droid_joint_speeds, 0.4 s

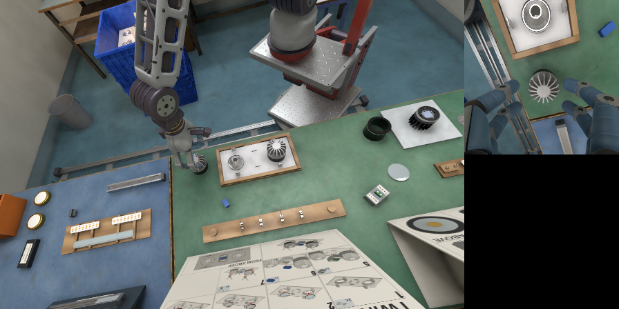R joints -3 37 104 0 40 -34, 835 31 90, 0 0 -100, 80 60 0, 61, tips 18 -38 146, 18 38 146, -18 38 146, -18 -38 146. Torso joints 412. Base. Camera 926 407 655, -25 -43 -87, -66 73 -17

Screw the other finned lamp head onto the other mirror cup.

[0.02, 0.03, -0.04, 0.00, 0.00, -0.08, 0.52, 0.000, 0.000, 0.000, 0.000, 0.000, 0.000, 0.000, 0.000, 0.000, 0.000, 0.000, 0.000, 0.000, 0.000, 0.000, 0.000]
